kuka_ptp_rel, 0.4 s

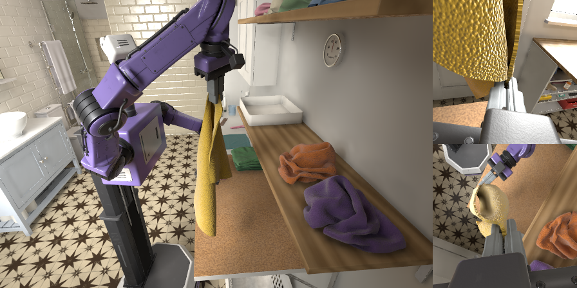R joints 154 30 57 57 43 -163 -36, 454 -235 1474, -5 27 -96, 64 75 17, 7. L joints 62 22 100 104 107 29 121, 379 -203 1097, -15 -97 -20, -99 16 0, 4. Torso joints 838. Base. Camera 534 -825 1647, -12 87 -47, 99 12 -3

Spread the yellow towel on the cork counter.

R: PTP_REL {A1 -1.01, A2 0.03, A3 0.02, A4 -1.09, A5 -0.09, A6 -0.62, A7 -0.92}
R: GRIP(4.2)
L: PTP_REL {A1 0.14, A2 -0.80, A3 -0.08, A4 -1.31, A5 0.06, A6 0.14, A7 0.07}
L: GRIP(3.9)
SET_base({forward -47.0, left -4.3, turn_left 10.77})
